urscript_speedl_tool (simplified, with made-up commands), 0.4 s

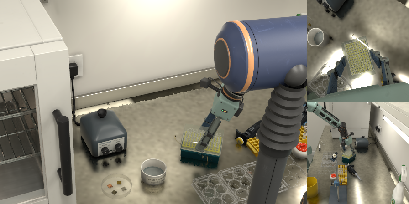R 206 1004 1212, -33 94 7, 21 0 98, 86. Camera 1068, 3 59 81, 100 -5 0

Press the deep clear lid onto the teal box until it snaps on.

speedl(in_tool([-0.004, 0.000, 0.014, 0.00, 0.00, 0.00]), a=5)
rq_move(102)
